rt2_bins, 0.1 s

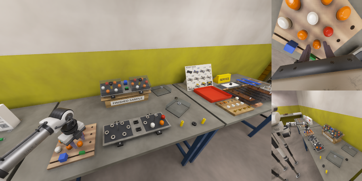R 628 209 43, 0 1 -100, 77 -64 0, 42. Base. Camera 256 -26 582, 81 -25 -53, -29 -96 0

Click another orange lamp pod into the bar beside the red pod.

0 128 128 126 128 128 128 157 128 128 128
